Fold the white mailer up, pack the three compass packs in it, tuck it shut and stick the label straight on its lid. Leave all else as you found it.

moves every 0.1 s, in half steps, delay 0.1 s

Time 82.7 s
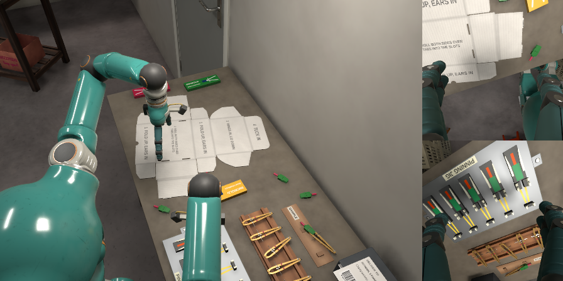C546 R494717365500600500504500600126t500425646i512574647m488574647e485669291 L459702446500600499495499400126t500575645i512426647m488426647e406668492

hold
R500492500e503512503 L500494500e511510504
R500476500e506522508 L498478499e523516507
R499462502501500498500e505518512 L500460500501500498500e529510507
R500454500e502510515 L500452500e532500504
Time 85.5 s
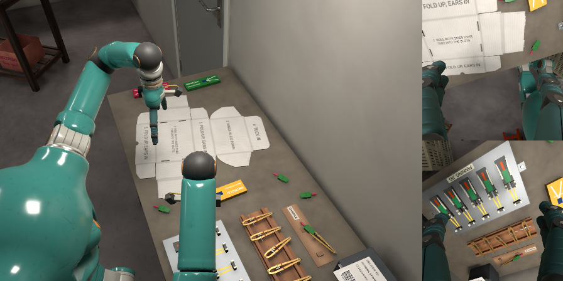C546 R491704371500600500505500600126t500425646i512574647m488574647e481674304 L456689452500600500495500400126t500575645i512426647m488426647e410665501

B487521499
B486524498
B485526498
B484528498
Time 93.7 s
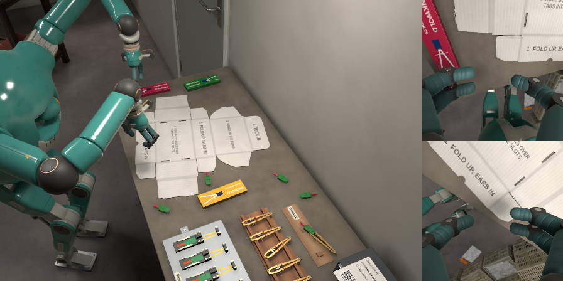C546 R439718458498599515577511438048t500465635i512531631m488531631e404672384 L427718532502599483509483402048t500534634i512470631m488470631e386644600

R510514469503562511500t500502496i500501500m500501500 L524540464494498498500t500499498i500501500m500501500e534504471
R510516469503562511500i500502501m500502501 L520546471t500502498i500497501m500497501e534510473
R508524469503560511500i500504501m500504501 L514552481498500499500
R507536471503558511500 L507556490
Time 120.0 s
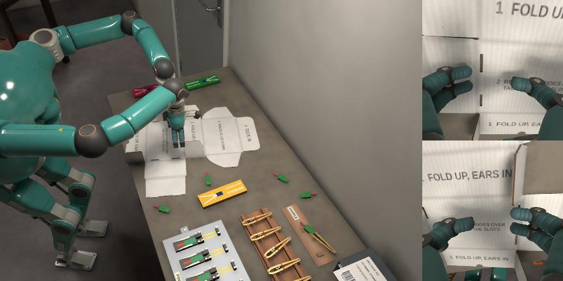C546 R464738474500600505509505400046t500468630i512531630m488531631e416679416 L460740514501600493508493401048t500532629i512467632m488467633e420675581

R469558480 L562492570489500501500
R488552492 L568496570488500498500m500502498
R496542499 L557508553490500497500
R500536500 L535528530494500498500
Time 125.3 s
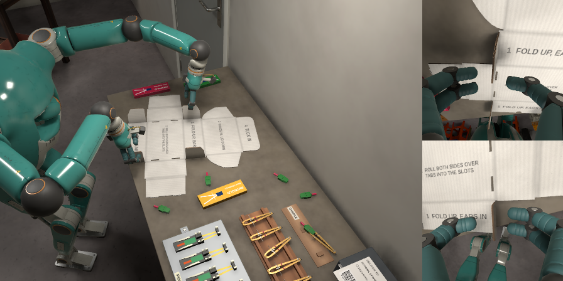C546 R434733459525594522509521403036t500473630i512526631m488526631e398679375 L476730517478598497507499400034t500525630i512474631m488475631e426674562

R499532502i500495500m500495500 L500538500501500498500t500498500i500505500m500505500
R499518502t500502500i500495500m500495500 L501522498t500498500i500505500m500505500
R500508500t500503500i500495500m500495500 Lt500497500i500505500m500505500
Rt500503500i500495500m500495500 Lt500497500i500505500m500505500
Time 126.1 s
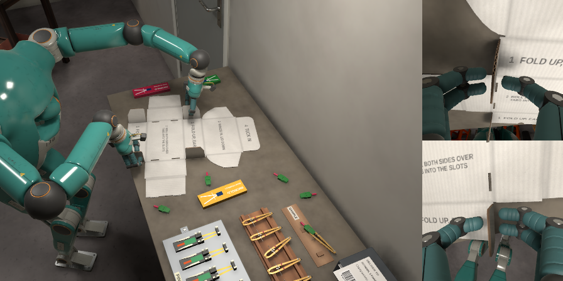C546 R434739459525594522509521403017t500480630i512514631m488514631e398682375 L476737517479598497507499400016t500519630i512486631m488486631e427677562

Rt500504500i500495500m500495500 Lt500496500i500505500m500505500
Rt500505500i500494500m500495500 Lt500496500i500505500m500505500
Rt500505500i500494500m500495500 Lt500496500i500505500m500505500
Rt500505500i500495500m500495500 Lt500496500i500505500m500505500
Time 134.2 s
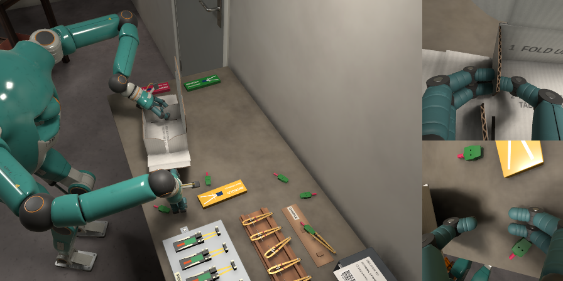C546 R472738423514584553516551415039t500471630i512528631m488528630e392689369 L456742516574567499514482403000t500510629i512495629m488495631e416680588

R477492535519506493500t500499500 L502518494525500506500
R485494522512504495500 L501520498518498503500
L500520500
L500520500503500503500
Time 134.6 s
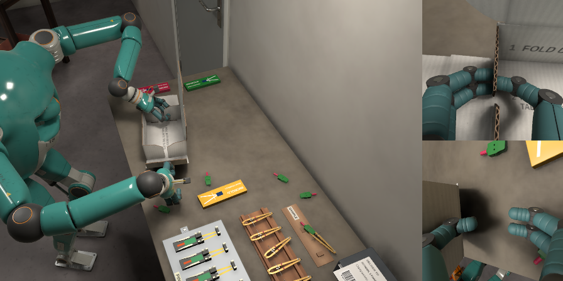C546 R468736429520577561515559421039t500471629i512528631m488528630e388691365 L456742515573567509515496401000t500510629i512495630m488495631e419680582

hold
hold
hold
R504502501t500499500
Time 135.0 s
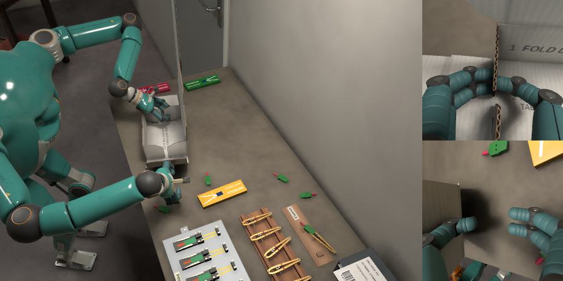C546 R468736429520577561516559421040t500471629i512528631m488528630e388691365 L456742515573568508515496401000t500510629i512495630m488495631e419680582

hold
R504502499
L501518503
R502502501
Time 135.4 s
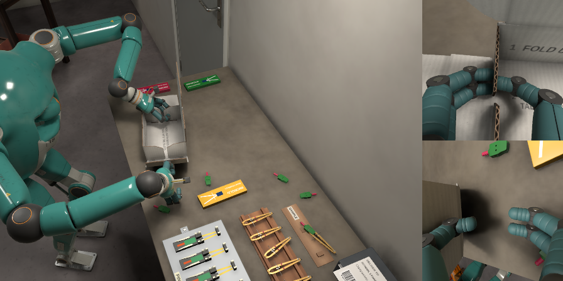C546 R468736429520577561516559421040t500471629i512528631m488528630e388691365 L456742515573568508515496401000t500510629i512495629m488495631e419680582

hold
hold
R482490538511512497500e482492484
R465478577521520494500 L501516503
R470480589521516494500
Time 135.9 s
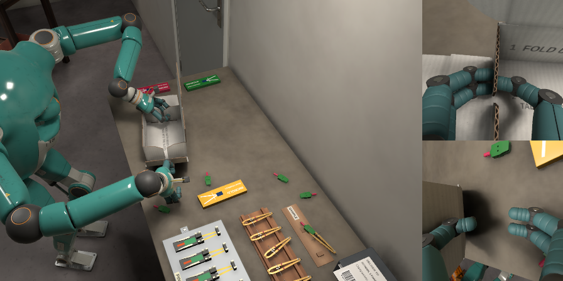C546 R466734435525573564512563424040t500471629i512528631m488528630e384690363 L456742515573568508515497401000t500510629i512495629m488495631e419680582

R485490588516510495500t500500501
R494498580504506493500
R497498570492506491500
R496488572478504491500
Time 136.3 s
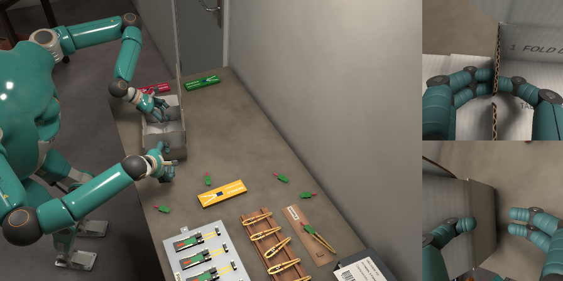C546 R463732453533566567510568428040t500471630i512528631m488528630e388691365 L456742515572568508514497401000t500510629i512495629m488495631e419680582

R496480574468504488500
R499496565461506486500
R502522549454506486500t500495502
R505532525456504486500t500495503e545482558
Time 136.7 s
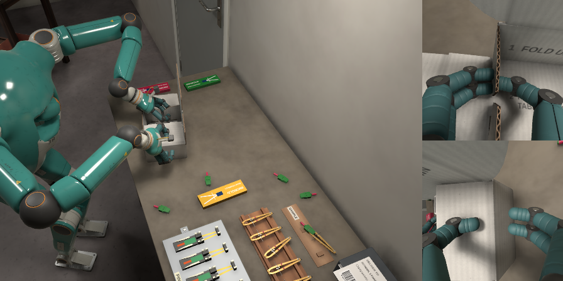C546 R462730466542577548513547413037t500474628i512528631m488528630e400684377 L456742515572568509515497401000t500510629i512495630m488495631e419680582

R508532509462504486500t500495502
R510530501469504486500t500497502
R509530497473504487500
R510532495471502487500e518516531
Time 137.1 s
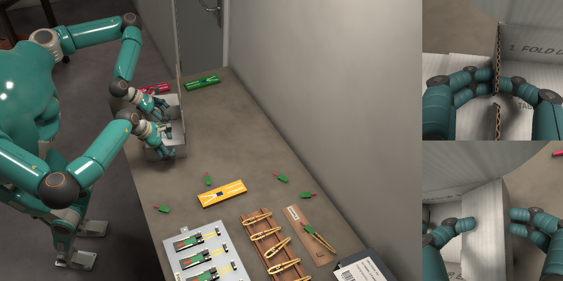C546 R464736469552581526514522403042t500468630i512528631m488528630e405683385 L456742515572569509515497401000t500510629i512495630m488495631e419679582

R511534491469502486500e516530534
R515528486463502484500t500502500e514540536
R517520485461500484500e511540537
R512512489474500488500t500503499e507526523
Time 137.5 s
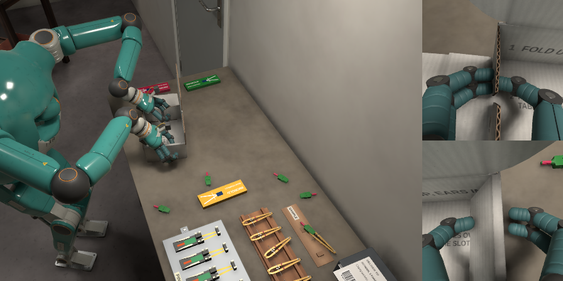C546 R466741466561579505514496401043t500468631i512528631m488528630e409691393 L456742515572569509515497401000t500510629i512495630m488495631e419679582

Rt500503499
Rt500503499
Rt500503499
hold
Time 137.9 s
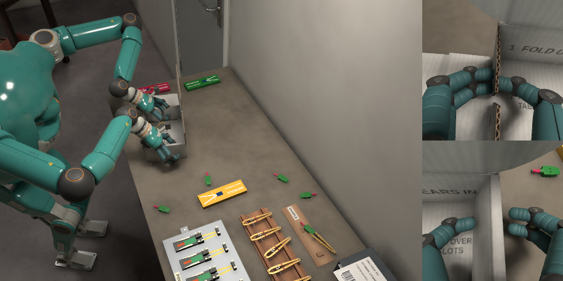C546 R467742465564577499514488402041t500469630i512528631m488528630e409692394 L456742515572569509515497401000t500510629i512495630m488495631e419680582

Rt500504499
hold
Rt500502499i500496499m500497500
R505502497498500499500t500500499i500495500m500495501
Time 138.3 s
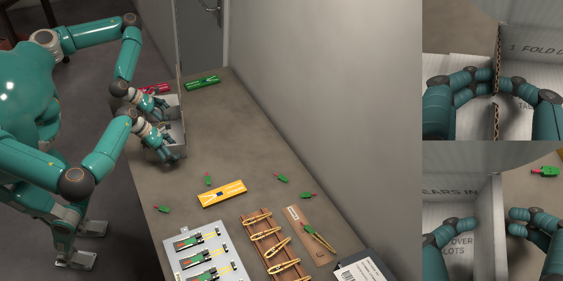C546 R467742465564577499514488402039t500471630i512528631m488527630e409692394 L456742515572569509515497401000t500510629i512495630m488495631e419680582

R506502495496500499500i500495500e497512501
R506502494495500496500i500495500m500495500e496518501
R508502494495500496500t500501500i500495500m500495500e497516501
R509502492495500496500i500495500m500495500e498516499
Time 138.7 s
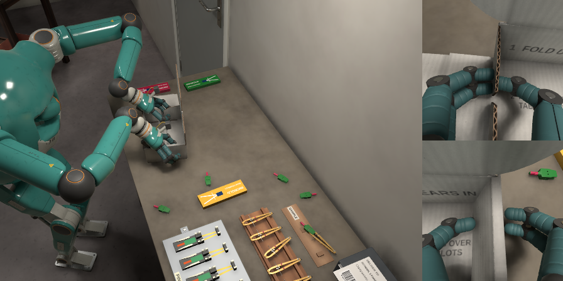C546 R468742464565576497514484402036t500469629i512521630m488522631e409694394 L456742515572569509514497401000t500510629i512495630m488495631e419679582

R509502490495500496500i500495500m500495500e496516499
R507504490495500496500t500498501i500495500m500495500e496516501
R509504490495500496500i500495500m500495500e496514501
R509504490494500498500i500495500m500495500e497510501
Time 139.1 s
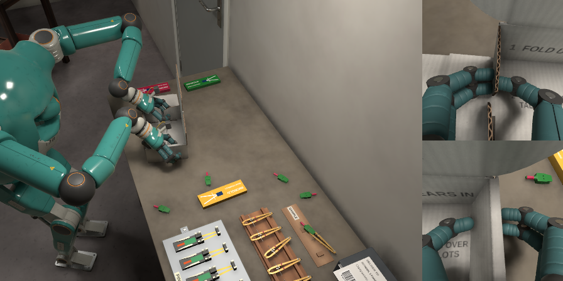C546 R469741463568574495514481403034t500465630i512516631m488516631e408698395 L456742515572569509514497401000t500510629i512495630m488495631e419679582

R509504490494500498500i500495500m500495500e500504500
R507504492495500496500t500502501i500495500m500495500
Ri500495500m500495500
R504506493i500495500m500495500
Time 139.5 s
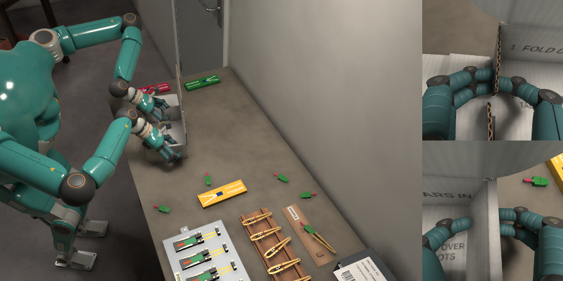C546 R470741463569572494514479403030t500463631i512510631m488510631e408698395 L456742515572569509514497401000t500510629i512495630m488495631e419680582

Rt500503500i500495500m500495500
Rt500503501i500498500m500498500
Rt500508499i500498498m500498498
Rt500516496i500494495m500493495
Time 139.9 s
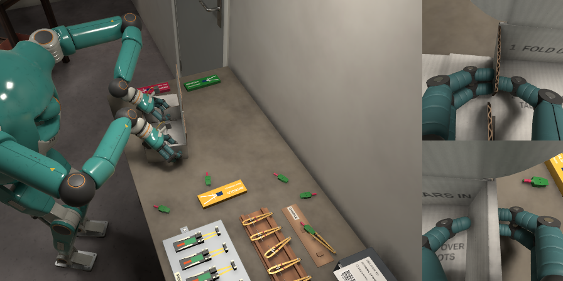C546 R470741463569572494514479403027t500463632i512507631m488506631e408698395 L456742515572569509514497401000t500510629i512495630m488495631e419680582

Rt500523491i500489491m500489491
R504506493497502501500t500524490i500488491m500489492
Ri500487492m500491494
Rt500516493m500493497
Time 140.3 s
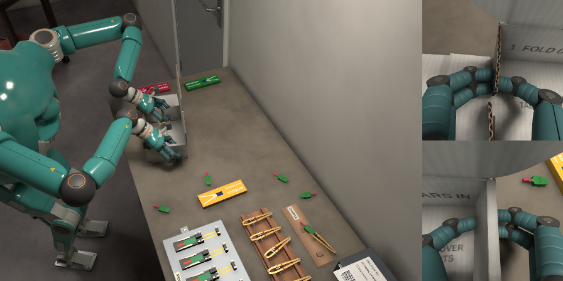C546 R470742462568573493514478403007t500477628i512502626m488499625e408698395 L456742515572569509514497401000t500510629i512495630m488495631e419680582

Rt500516492i500484495m500487497
hold
R502502501t500518491
Rt500520489i500485491m500489493
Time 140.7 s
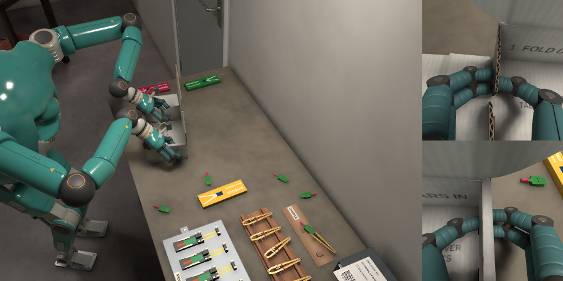C546 R470741461569572493513478403005t500476630i512500629m488497628e408698394 L456742515572569509515497401000t500510629i512495630m488495632e419680582

Rt500520488m500489492
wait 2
R503512503
R503518503
R501522503
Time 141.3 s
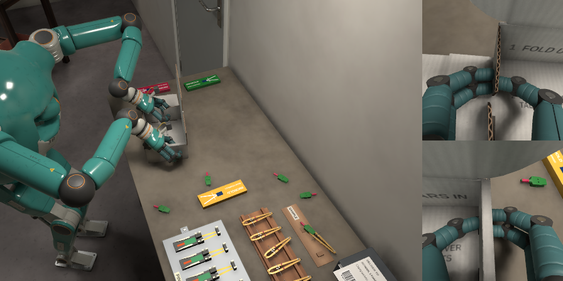C546 R470741462569572494513479403005t500476630i512500629m488497628e408698394 L456742515572569509515497401000t500510629i512495630m488495632e419680582

R501528503e496522505
hold
hold
R501532503t500516493i500489493m500491495
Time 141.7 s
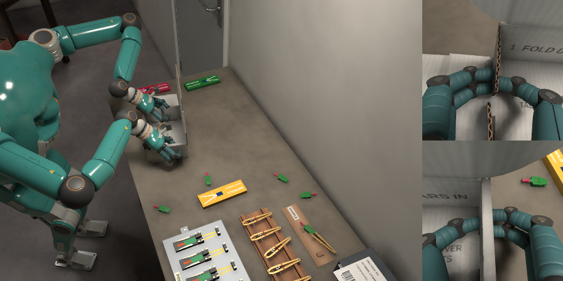C546 R470741462570572494513479403005t500477629i512500629m488498628e407700394 L456742515572569509515497401000t500510629i512495630m488495632e419680582

R501534503t500506497i500496498m500497498
R501538503t500499501i500500501m500500501
R502540501t500498504i500501501m500501501
R500540500t500498506i500501501m500501501
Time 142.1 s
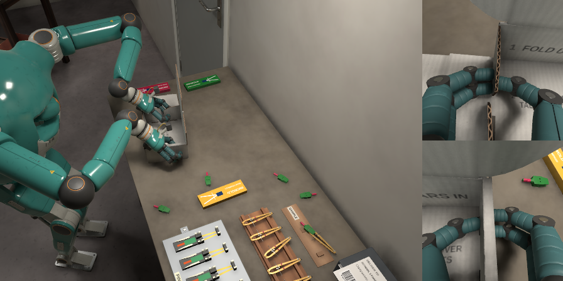C546 R470742462569572494514479403007t500476630i512502630m488499628e407701395 L456742515572569509515497401000t500510629i512495630m488495632e419680582

R502540501t500499504m500501500
hold
hold
hold
